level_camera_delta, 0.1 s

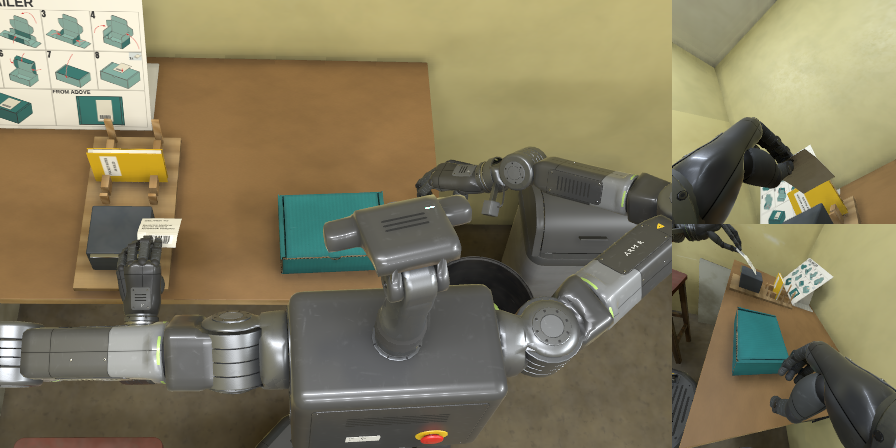R 272 1467 863, -17 98 -11, -88 -10 47, 32, tips 15 23 124, 21 70 125, 4 70 125, -12 71 122, -27 73 109. L -260 1431 748, -3 32 95, 1 95 -32, 0, tips 15 -40 124, 21 -50 126, 5 -51 125, -13 -47 120, -28 -49 109. Base. Camera 2420, 5 87 49, 100 -5 0

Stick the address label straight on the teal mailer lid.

R500500501t500500500m500500500l500500500 L566500511500500500500t502485494i499509496m500505498r500500500l500499500 B500500500
